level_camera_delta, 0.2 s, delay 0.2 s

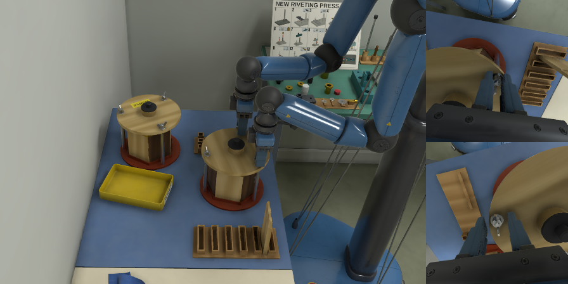R 144 961 1220, 0 100 -1, -1 -1 -100, 37. L 193 961 1063, 0 100 0, 0 0 -100, 16. Base. Camera 1149, 3 64 76, 100 -5 0

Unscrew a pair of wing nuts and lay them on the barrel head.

R503500500500500500500 L499500499500501500520 B500500500
